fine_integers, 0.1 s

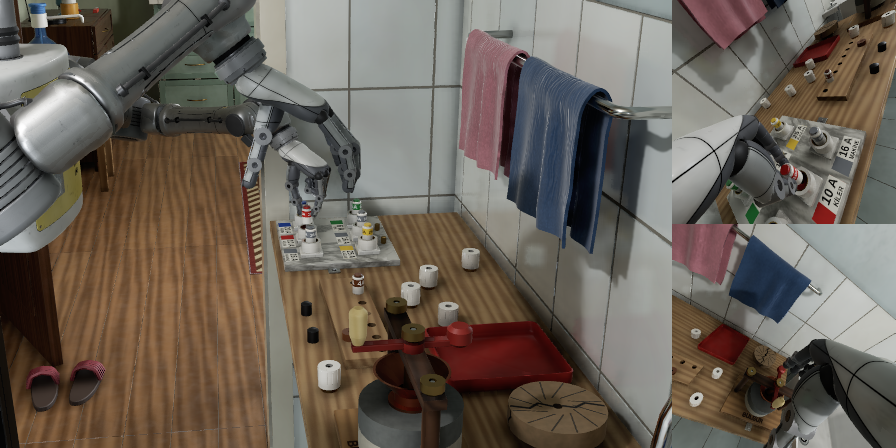R 536 -289 1168, 0 0 -100, 100 0 0, 104, tips 9 -10 133, 25 112 135, 7 113 135, -11 113 131. L 493 446 865, 0 0 -100, -93 38 0, 7, tips 16 -33 134, 17 -64 135, 7 -49 68, -11 -46 60. Base. Camera 625 -1321 1492, -4 94 -35, 100 4 0
53639,-28855,116834,-22196,-22205,25,10370,876,-995,13308,2489,11223,13493,652,11267,13535,-1137,11306,13135,49287,44641,86541,-17552,26050,10,746,1564,-3288,13418,1683,-6412,13524,691,-4895,6751,-1073,-4628,6039,0,0,0

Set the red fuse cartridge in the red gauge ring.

53614,-28844,116854,-22194,-22203,18,10370,876,-993,13308,2491,11222,13493,654,11266,13535,-1140,11305,13136,49324,44600,86563,-17549,26042,12,0,1748,-5297,12737,1979,-4456,12746,685,-4894,6739,-1070,-4576,6038,-1,-6,-2
